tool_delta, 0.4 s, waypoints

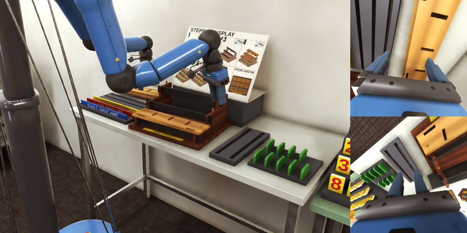R 162 423 1171, 21 97 12, -51 0 86, 30. L -150 550 1734, -1 100 0, 53 1 85, 94. Base. Camera 636, 0 39 92, 100 0 0

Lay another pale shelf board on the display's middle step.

R500500500 L522543515499500499500 B500500500
